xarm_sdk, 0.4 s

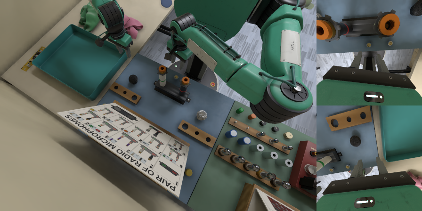R 424 -278 160, 1 0 -100, -1 -100 0, 42. L 338 -18 154, 1 0 -100, -22 -98 0, 44. Base. Camera 735 149 745, -26 -21 -94, -54 84 -4
right.set_servo_cartesian([424.4, -277.6, 160.2, 179.8, -0.4, -0.3])
right.set_gripper_position(325)
left.set_servo_cartesian([338.4, -18.3, 154.5, -179.8, -0.6, -12.6])
left.set_gripper_position(341)
base.move(0.0, 0.0, 0.0)

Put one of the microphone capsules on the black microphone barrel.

right.set_servo_cartesian([424.3, -277.5, 160.1, 179.7, -0.4, -0.3])
left.set_servo_cartesian([334.6, -16.2, 74.3, -179.6, -0.1, -20.4])
left.set_gripper_position(318)
base.move(0.3, -0.1, 0.0)
